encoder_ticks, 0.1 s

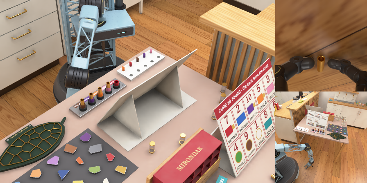R joints 23 104 -13 74 74 29 92, 503 -223 6, -1 30 -95, -99 10 5, 27, tips 0 -26 158, 30 122 160, 0 24 160, -30 125 157. Torso joints 245. Base. Camera 1976 -390 1982, -69 25 -68, 32 95 2
2311,3237,1902,2890,2896,2382,3089,27,0,-26,158,30,122,160,0,24,160,-30,125,157,245,0,0,2048

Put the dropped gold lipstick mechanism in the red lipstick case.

2311,3238,1902,2889,2896,2383,3089,21,0,-22,158,30,125,157,0,19,160,-30,125,157,245,0,0,2048
